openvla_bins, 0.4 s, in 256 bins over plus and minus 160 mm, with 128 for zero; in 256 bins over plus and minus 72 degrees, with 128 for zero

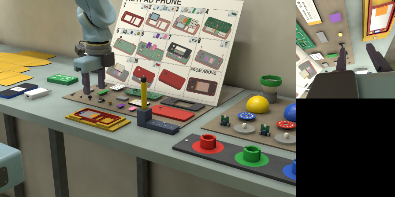R -131 -37 1190, 1 94 33, -59 28 -76, 47. Base. Camera 421, -2 -94 -34

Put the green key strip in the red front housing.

135 110 187 129 128 127 166 128 128 128
